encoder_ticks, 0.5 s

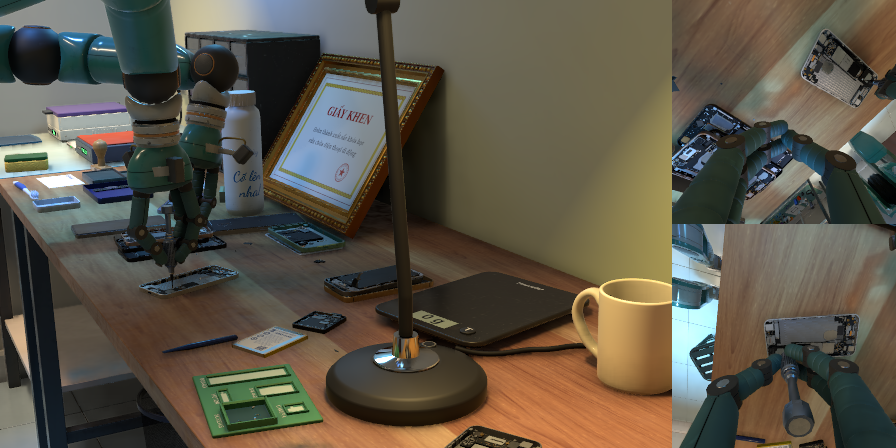R joints 135 49 -117 103 107 -55 53, 492 -88 55, 1 0 -100, 95 31 1, 3, tips 0 -9 145, 12 9 146, -12 13 145. L joints 107 35 -73 60 -77 93 -91, 562 49 56, -29 -12 -95, -70 -65 29, 0, tips 0 6 145, 12 -4 146, -12 -3 146. Torso joints 382. Base. Camera 172 -1256 391, 43 87 -25, 90 -45 -2
3582,2603,714,3224,3271,1417,2654,3,0,-9,145,12,9,146,-12,13,145,3261,2446,1215,2725,1169,3102,1018,0,0,6,145,12,-4,146,-12,-3,146,382,0,0,2048

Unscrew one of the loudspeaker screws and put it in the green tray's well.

3560,2613,743,3225,3251,1393,2428,0,0,11,134,12,-1,142,-12,-9,135,3263,2447,1216,2726,1170,3102,1018,0,0,4,144,12,-2,145,-12,-2,146,381,0,0,2048
